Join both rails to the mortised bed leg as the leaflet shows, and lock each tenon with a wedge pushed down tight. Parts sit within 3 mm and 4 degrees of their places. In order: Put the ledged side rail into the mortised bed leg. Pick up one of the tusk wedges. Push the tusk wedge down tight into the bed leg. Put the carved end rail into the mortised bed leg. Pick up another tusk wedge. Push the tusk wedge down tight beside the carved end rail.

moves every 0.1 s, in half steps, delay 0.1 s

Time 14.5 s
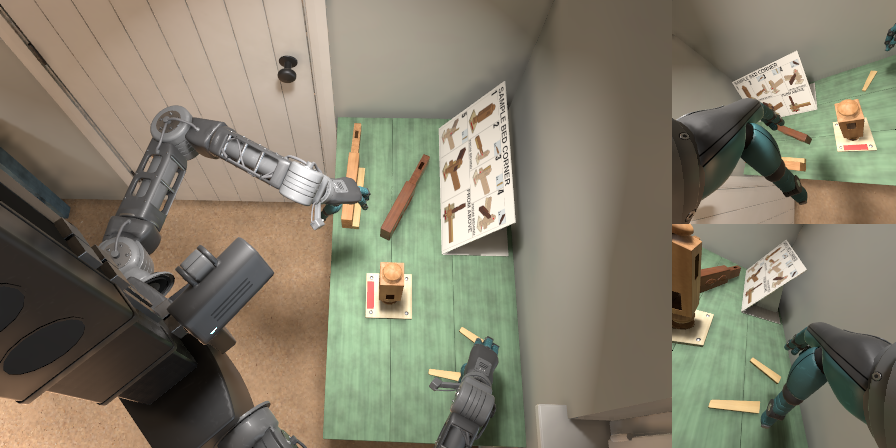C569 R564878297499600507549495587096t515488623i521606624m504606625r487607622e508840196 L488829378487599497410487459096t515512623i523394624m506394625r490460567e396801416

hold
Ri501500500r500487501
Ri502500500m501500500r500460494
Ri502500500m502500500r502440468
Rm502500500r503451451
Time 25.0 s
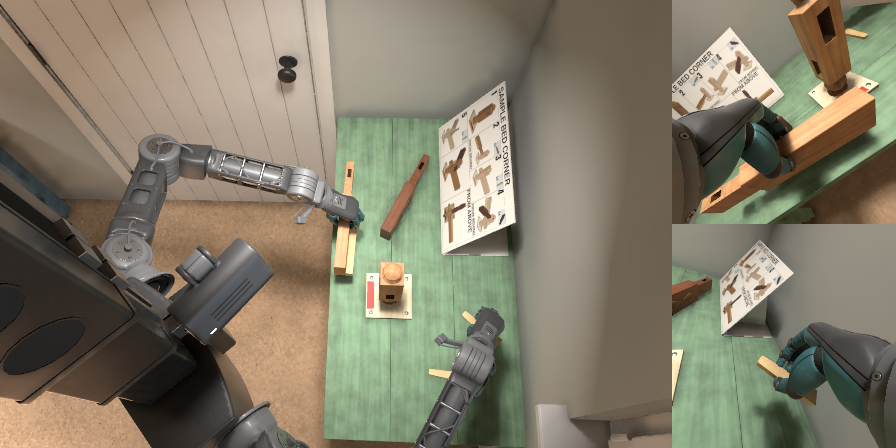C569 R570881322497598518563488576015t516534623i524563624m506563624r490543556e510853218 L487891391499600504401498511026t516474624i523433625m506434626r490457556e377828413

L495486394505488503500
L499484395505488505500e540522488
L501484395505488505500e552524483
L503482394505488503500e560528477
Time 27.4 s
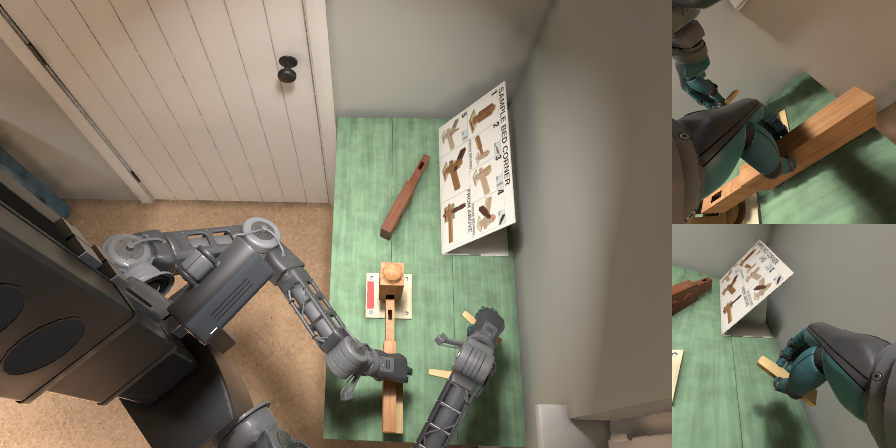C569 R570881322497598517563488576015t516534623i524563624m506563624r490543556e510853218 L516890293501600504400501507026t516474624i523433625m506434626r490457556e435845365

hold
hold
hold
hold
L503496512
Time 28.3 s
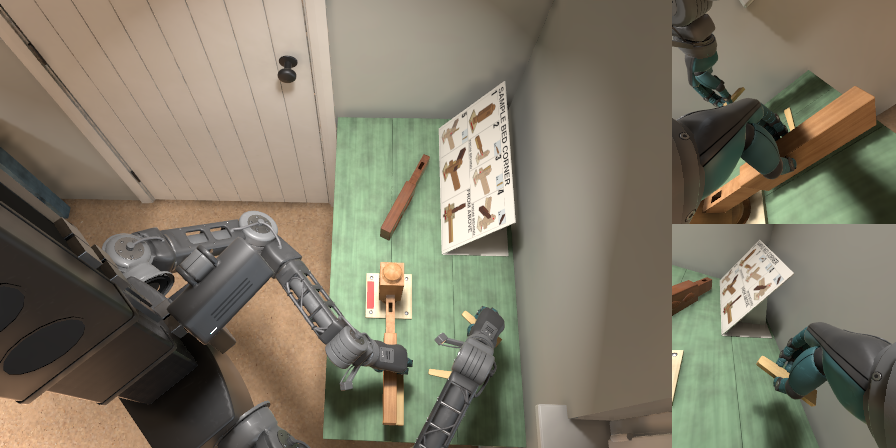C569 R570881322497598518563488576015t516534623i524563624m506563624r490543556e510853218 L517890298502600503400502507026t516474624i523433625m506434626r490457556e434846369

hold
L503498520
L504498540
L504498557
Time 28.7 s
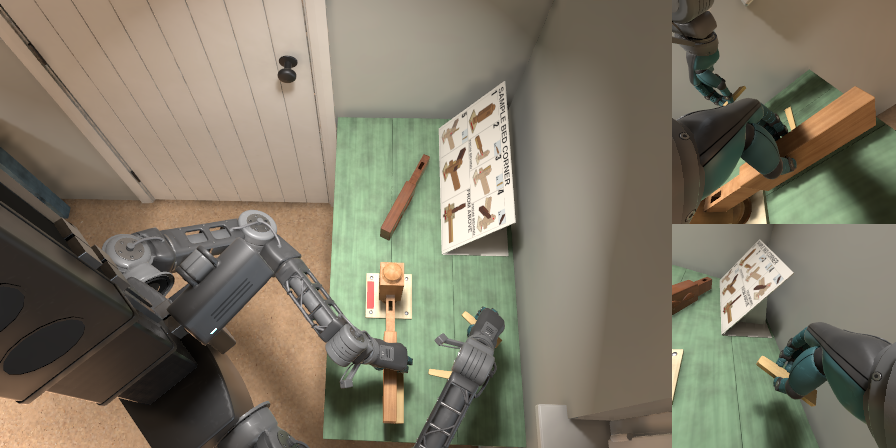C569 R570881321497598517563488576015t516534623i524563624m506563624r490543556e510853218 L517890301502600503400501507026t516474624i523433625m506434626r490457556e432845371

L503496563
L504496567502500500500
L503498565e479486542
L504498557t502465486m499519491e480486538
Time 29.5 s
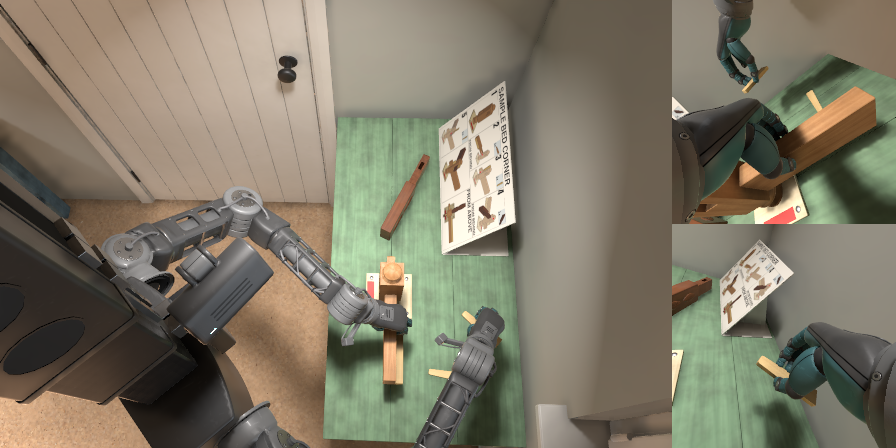C569 R570881321497598517563488576015t516534623i524563624m506563624r490543556e510853218 L517890323502600503400502507026t515474624i523433625m506434626r490457556e424842385

L501496504
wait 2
L501500504t501473491i499514496m499514494
Lt500490498i500505499m500505498
Rt500512497m500493498 Lt500501500i500499500m500499500
Lt500503500i499497500m500497500
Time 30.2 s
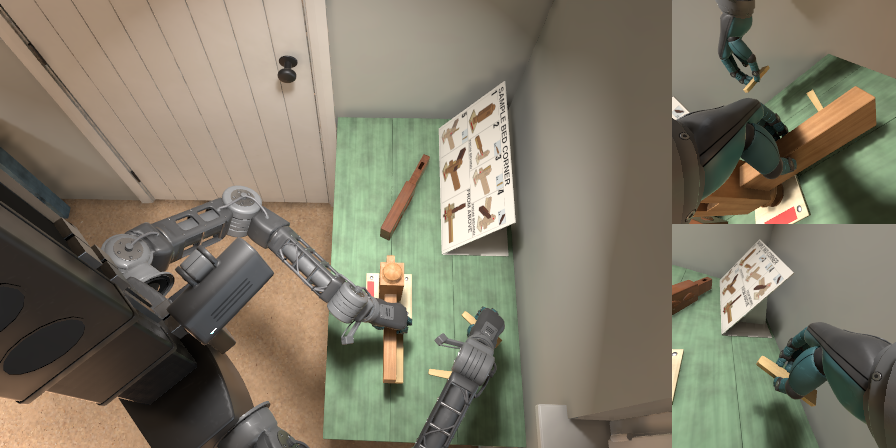C569 R570881321497598517563488576015t516534623i524563624m506563624r490543556e510853218 L518890323502600503400502507028t516475624i524433625m506433626r490457556e424842385

Lt499504500i499495500m500495500
Rt501514495m500493497 Lt499512500i500487500m500487500r500502504
Lt499510500i500491500m500490500r500503506
Lt500505500r500502507
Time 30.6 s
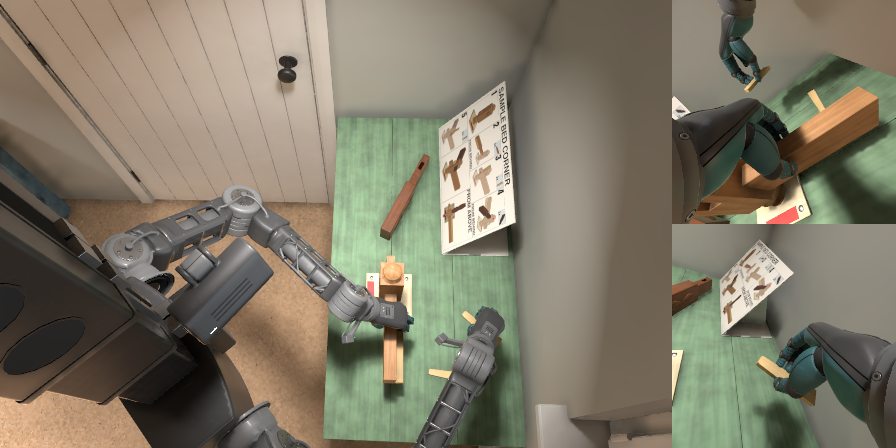C569 R570881322497598517563488576014t516534623i524563624m506563624r490543556e510853218 L518890324502600504400502507046t515484625i524423626m506423626r490459558e424842385

Lr500500506
hold
L500498500r500500502
L500482500
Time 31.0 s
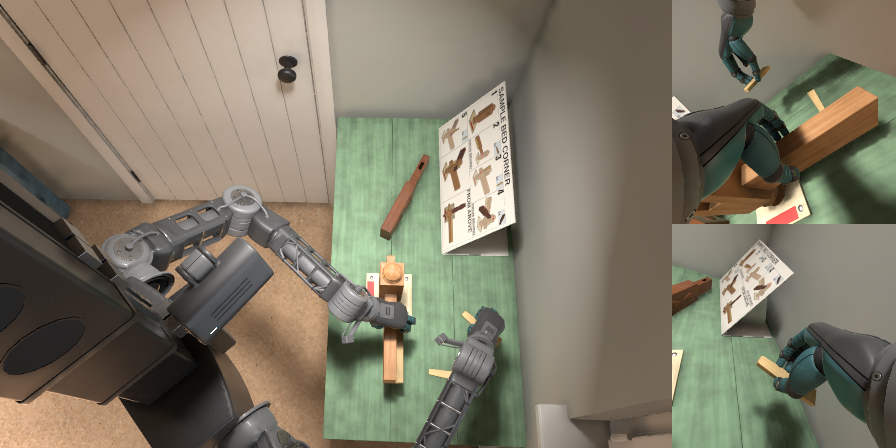C569 R570881322497598517563488576014t516534623i524563624m506563624r490543556e510853218 L518890324502600504400502507051t515486624i523421625m506420626r490460565e424842385

L500460500t500493500i500505500m500506500
L503436503499500502500t500489500
L506418507495496505500t500495500i500505500m500506500
L507406511492492510500t500496500i500505500m500506500e525458508
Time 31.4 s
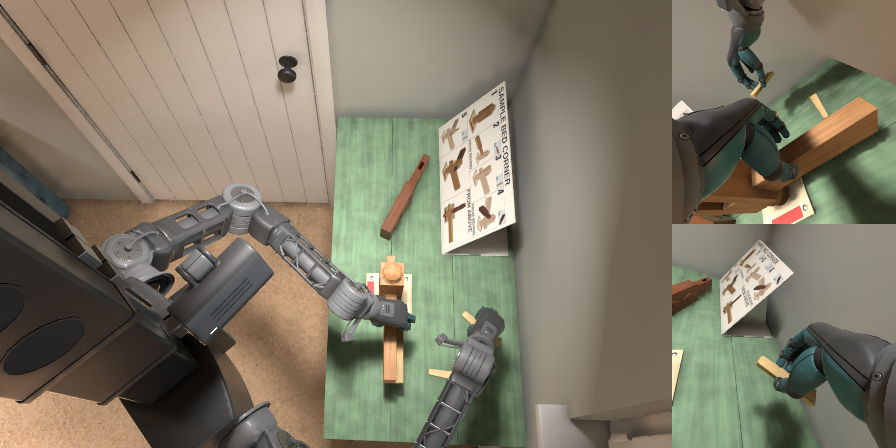C569 R570881322497598517563488576014t516534623i524563624m506563624r490543556e510853218 L518880324501600503400501506038t515479625i523425626m506426626r490460566e426838386

L510400516487488515500t500500499i500501500m500501500e528454506
L512400524486486518500t500490498i500504499m500504498r500500499e526456504
R499496502 L512406532484484518500t500498500i500503500m500502500r500500501e520460505
R487486507499496494500 L508416550480484517500t500494499i500505499m500505499r500500499e507466513
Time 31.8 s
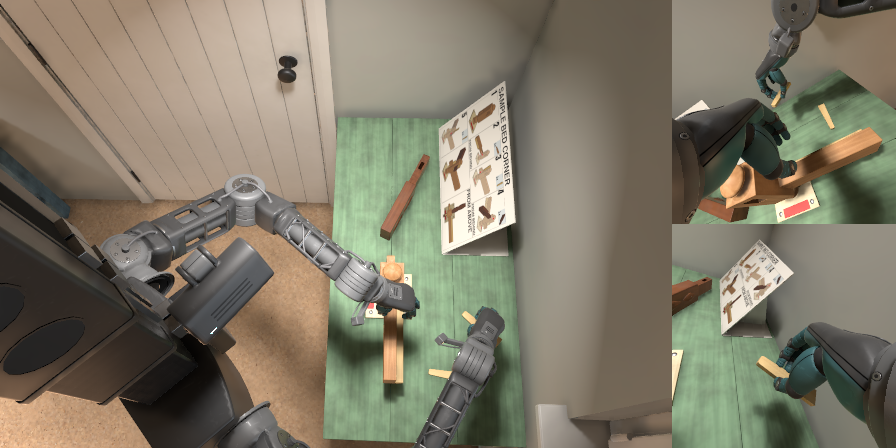C569 R570881322497598517563488576014t516534623i524563624m506563624r490543556e510853219 L519858328490599493401490497029t515473623i523430625m506430625r490460565e431829388

R473472517497492488500 L506426568477484516500t500503501i500499501m500499501r500500501
R457454527495488481500 L504442585475484514500i500499500m500499500
R447440536494486475500 L502456594474484511500
R441430543493486471500 L501466598475486506500
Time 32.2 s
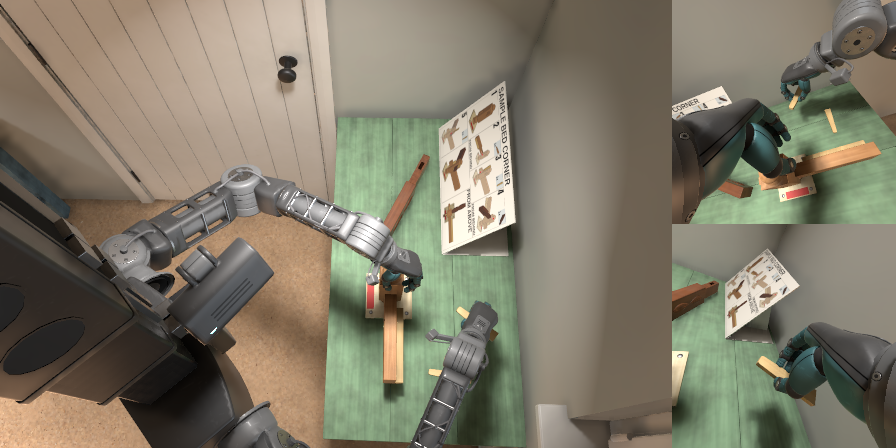C569 R564873326507599515556483581014t516534623i524563624m506563624r490543556e511852219 L520843343482594473403478488029t515475624i523431625m506431625r490460566e428825393

R437428553493486471500 L500472601475486506500
R440430558493488471500 L498476603475488506500
R443432561493490471500 L496478604474488504500
R441436564491492471500 L494478602474486504500
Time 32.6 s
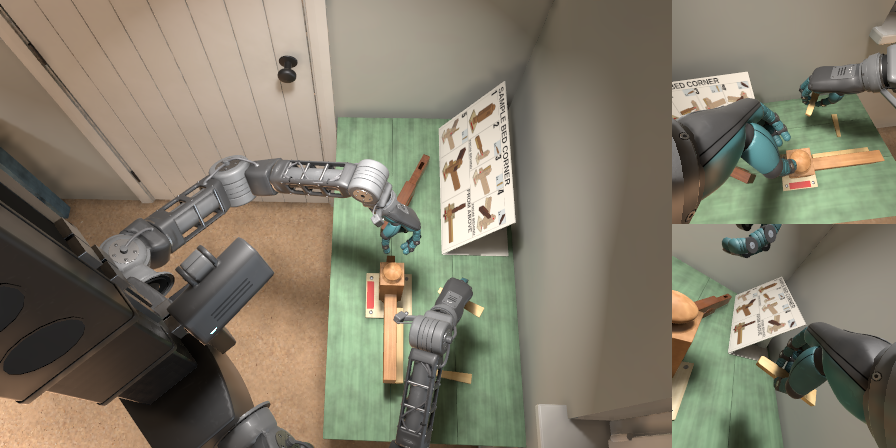C569 R551857337528595512544476587014t516534623i524563624m506563624r490543556e515852229 L519837364481586453406471484030t515475624i523431625m506431625r490460566e422824398

R440442568491494471500 L492480603474486504500
R433452570493494471500 L488486604474488504500
R424464570493494471500 L483494601475488506500
R418480567492494469500 L470512596475490508500
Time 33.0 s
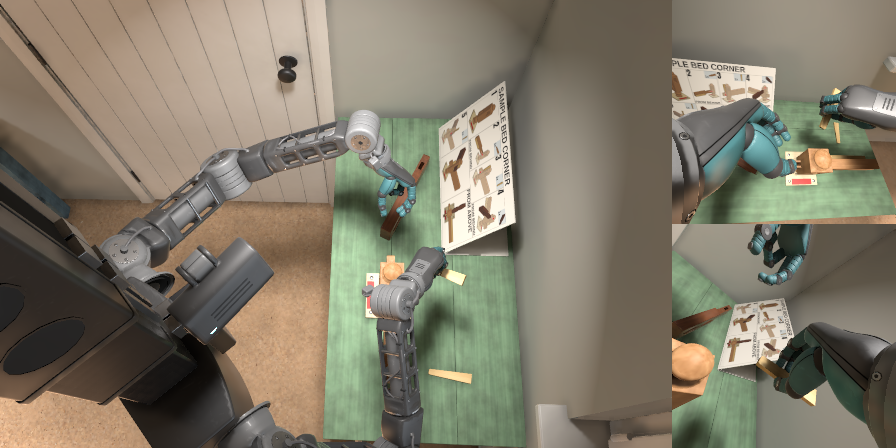C569 R538845351548587508534473590014t516534623i524563624m506563624r490543556e516852248 L517832386484575435408465482030t515475624i523431625m506431625r490460566e419823401

R415492566492494467500 L461528586475490508500
R412508561492492469500t502514496i499493499m499492497 L458546556477492508500e466518514
R409520557492490469500 L460554522483496506500
R410532555492488469500e476502555 L474546496491498504500
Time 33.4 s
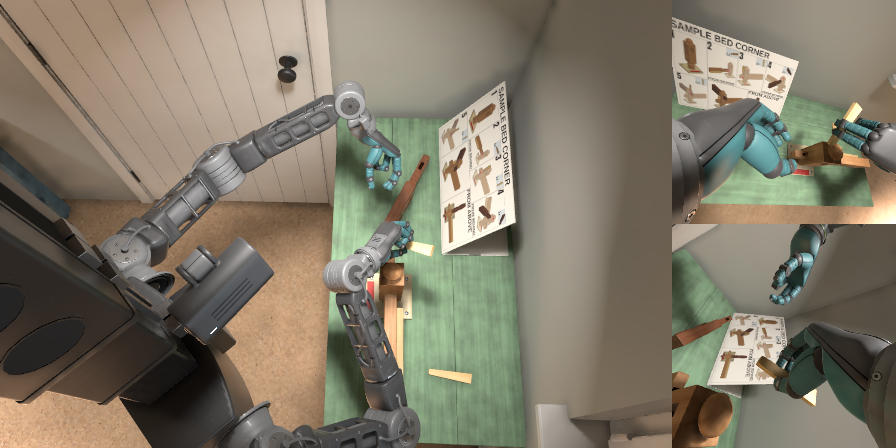C569 R517845366569572507521471593014t516534624i524563625m506563624r490543556e512852263 L508840401485560422412456483030t515475624i523431625m506431625r490460566e412826404

R414542554490486469500e476502547 L487528482
R425550555491484471500e474502544 L497512486
R435554561491482471500e475502541 L499504494
R449554562489480474500
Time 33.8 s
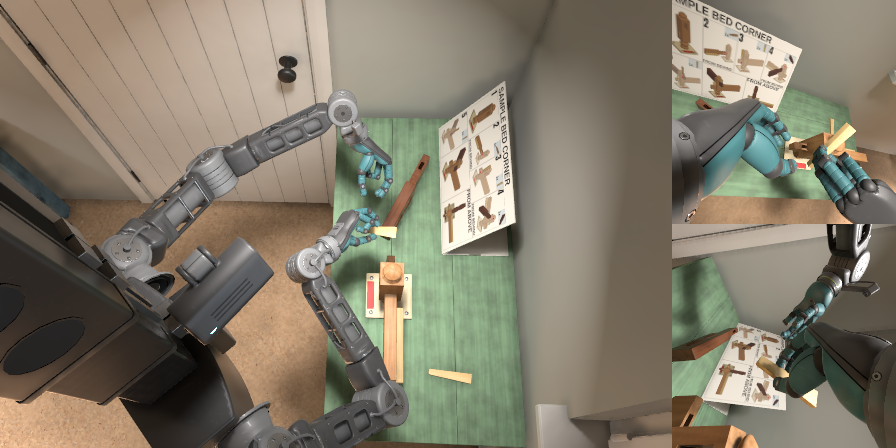C569 R502853377581557511506474596014t517533624i524563625m506562624r490543556e506853274 L506844398485559421412455484030t515475624i523431625m506431625r490460566e409829404

R465550558490482478500
R478540544494486485500
R487528530496490491500
R493512514497494495500
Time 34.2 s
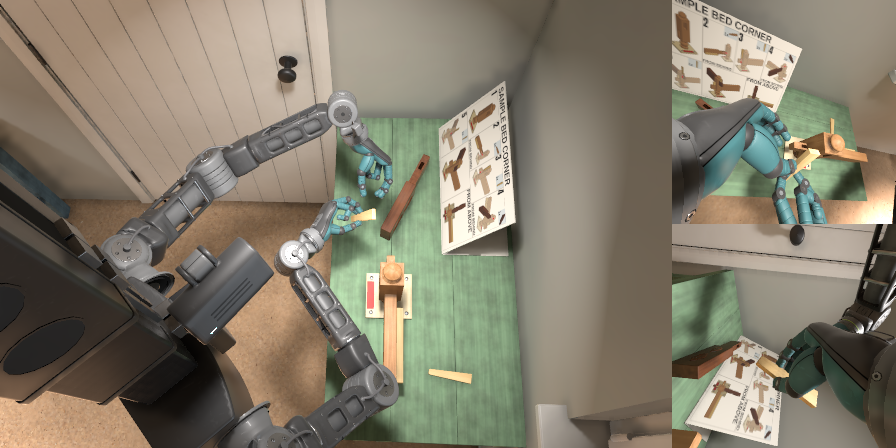C569 R495862389588545517491479597014t517533624i524563625m506562624r490543556e502852279 L506844398485559421412455484030t515475624i523431625m506431625r490460566e409829404

R497504505
hold
hold
L497504488503502497500t500497500i500503500m500503500
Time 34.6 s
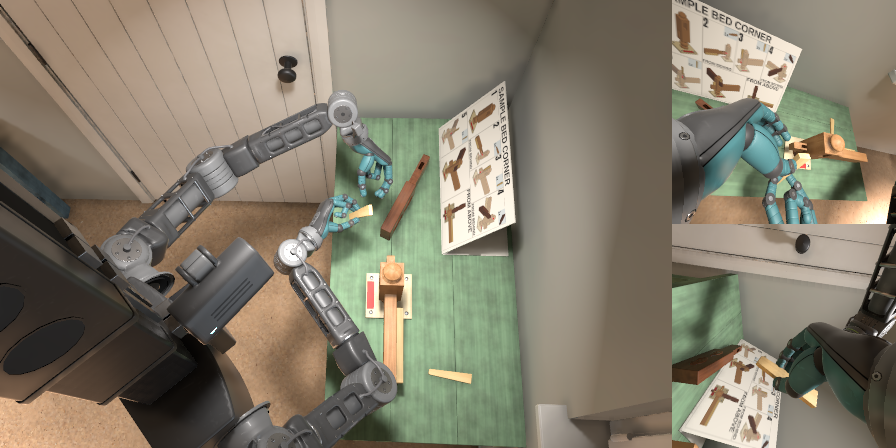C569 R494863390588543518489481598014t517533624i524563625m506562624r490543556e502852280 L506844398485559421412455484030t515475624i523431625m506431625r490460566e409829404

L494510477507504494500t500495499i500501500m500502500r500500499
L490518469507504494500t500498500i500503500m500502500r500500499
L490522467505502497500t500496499i500501500m500502499
L493520473t500498500i500503500m500504500r500500501
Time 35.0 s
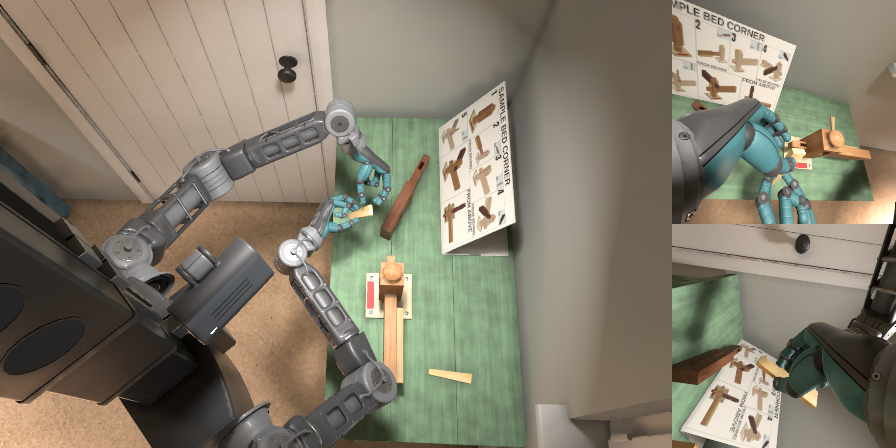C569 R494863390588544518489481598014t517533624i524563625m506562624r490543556e502852280 L505848392485563424410459484023t515472624i523433625m506434625r490460565e405833404

Rt500515495m500493497 L495516479t500497500i500504500r500500501
L497510488m500504501
Lt500498500i500504500m500504500
Lt500497500i500504500m500505500
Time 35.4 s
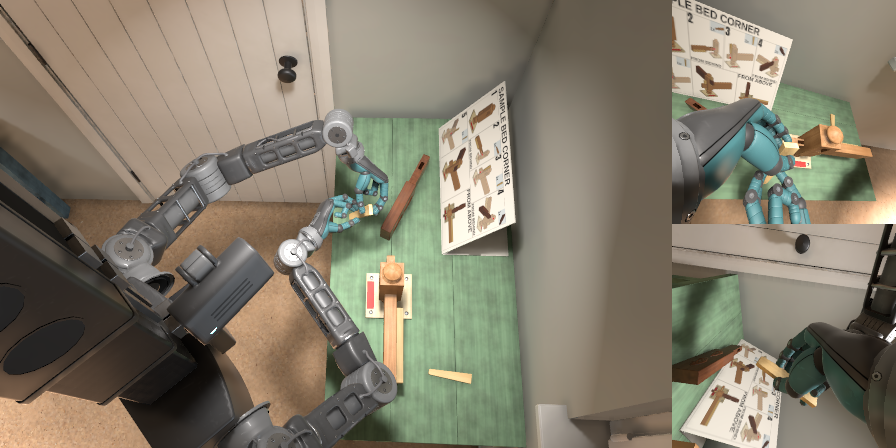C569 R494863390588544518489481598014t516534624i524563625m506563624r490543556e502852280 L504850389485564424410459483016t515469624i523438625m506439625r490460566e404835403

Li500504500m500505500
Lt499502500i500504500m500505500
Li500504500m500505500
Li500504500m500505500
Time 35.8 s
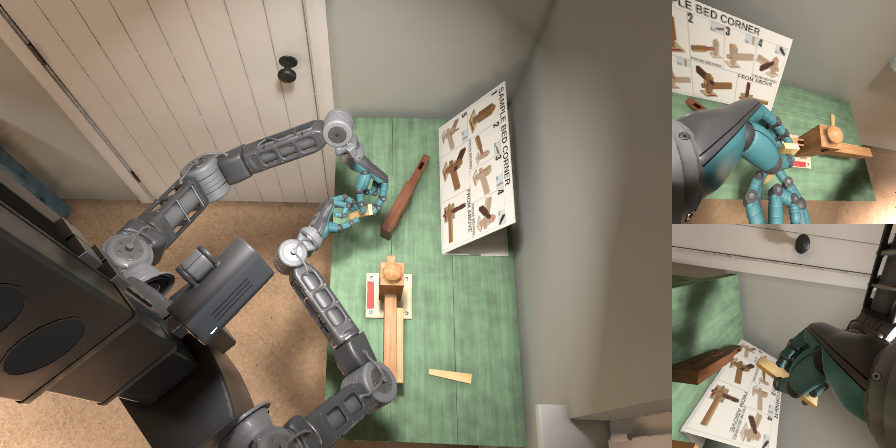C569 R494863390588544518489481598014t516534624i524563625m506563624r490543556e502852280 L504850389485564424410459483011t515469624i523443625m506444626r490460566e404835403

Li500505500m500500499
Rt500511496i499495498m500495498 Li500505500m500499499
Rt500504499i500498499m500498499 Lt500498500i500501500m500502499
Rt500499500i500501500m500501500 Lt501492498i499502498m500506498r500500498
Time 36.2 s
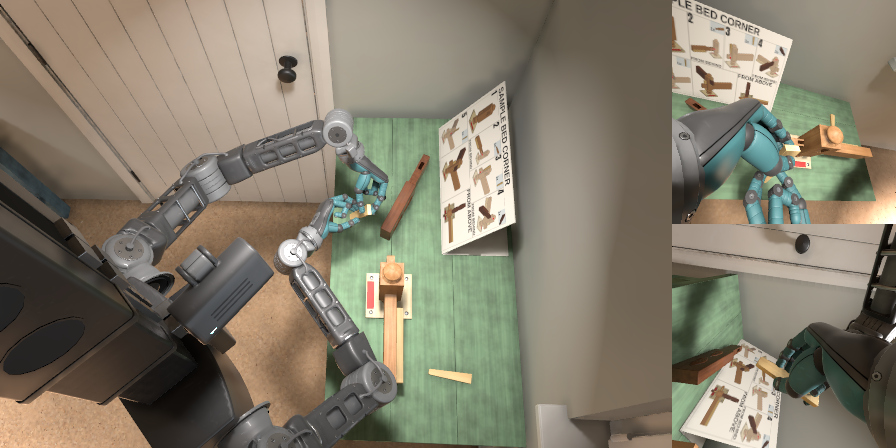C569 R494863390588544518489481598015t516533624i524563625m506563624r490543556e502852280 L504850389485564424410459483009t515470624i524447626m506445625r490460566e404835403

Rt500497500i500503500m500503500 Lt502486496i499505497m500508497r500500497
Rt500495500i500505500m500505500 Lt502483495i498507497m500508496r500500497
Rt500490500i500508500m500509501r500498504 Lt501485495r500500497
Rt499491500m500506501r500499505 Lt501485495m499508496r500500497
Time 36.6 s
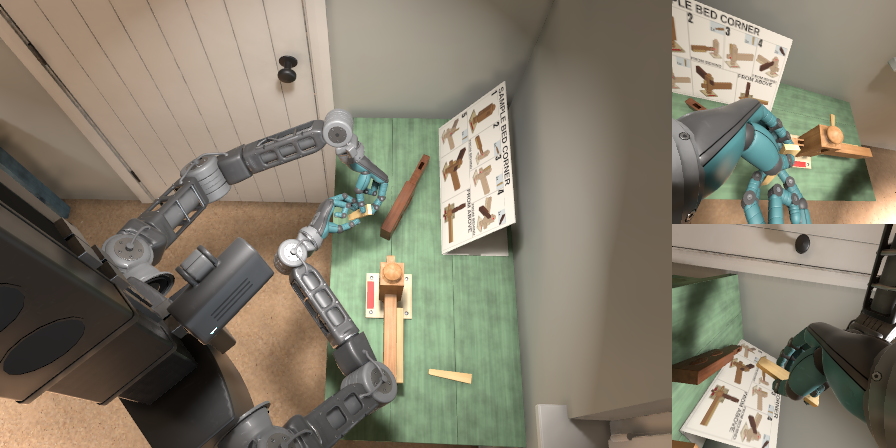C569 R494863390588544518489481598031t516525624i524570625m506571625r490542558e502852280 L504850389485564424410459484005t515467624i523447625m507447625r490460562e404835403

Rr500499505 Lr500500497
Rr500499506 Lr500500497
hold
R498498499r500499504 Lr500499497
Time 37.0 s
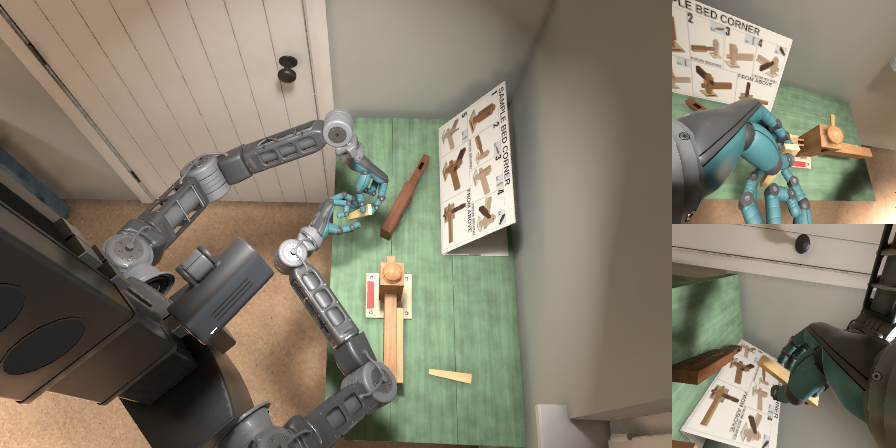C569 R494863390588544518489481598036t515521624i524572625m506572625r490541564e502852280 L504850389485564424410459483005t515467623i523447625m507447625r490460559e404835403

R485492497
R469484493
R454472487502502501500 Li499507497m499509496r500499499
R449462477507502502500e490502509 L501500498
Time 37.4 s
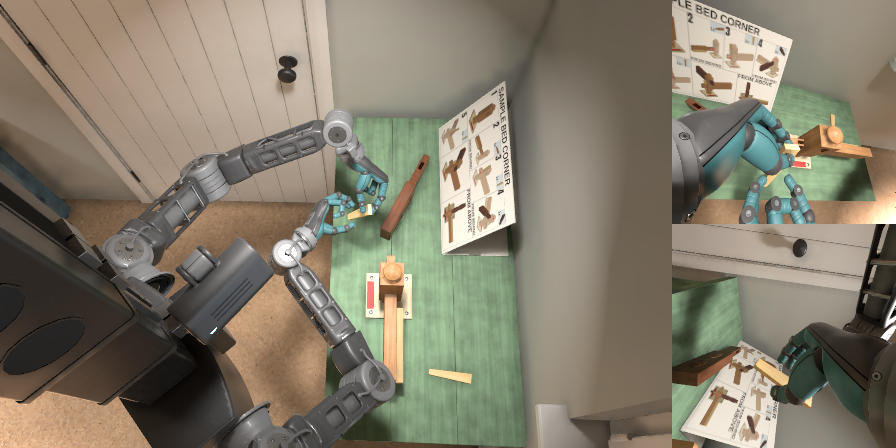C569 R488859388588544518490480597036t515521624i524572625m506572625r490540566e500853281 L504850389485564424410459483005t515467624i523447625m507447625r490459557e404835403

R476454463517504504500e506502490 L518502487495502497500
R509450451526508506500e519506469 L537506473488506495500t500485496r499499499
R530450445527512508500 L559510455482508492500
R533448451527512510500 L573512445477508491500
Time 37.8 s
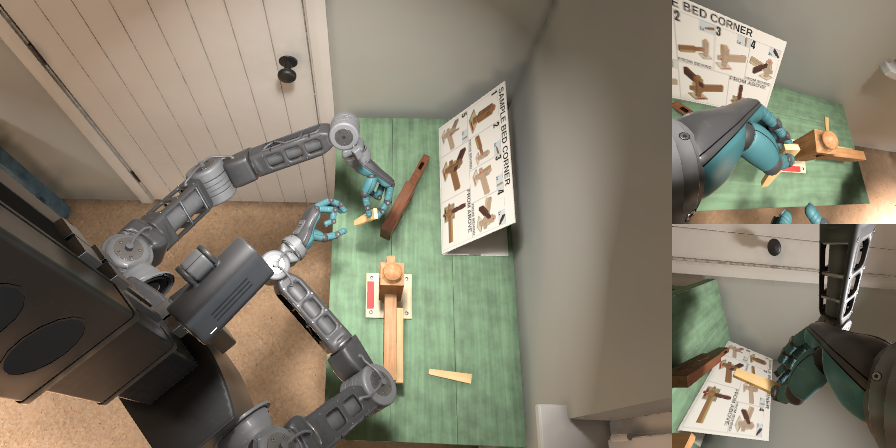C569 R488849378587545521496464593036t515521624i524572625m506572625r490540566e503854276 L511851384484558420408461490005t515467624i523447625m506448625r489457556e411836399

R531458457527510508500 L580514441475508490500
R528468464524508505500 L579518437475508490500
R522480472517506502500 L555532437480506493500
R516488480511504502500 L525548442488504495500
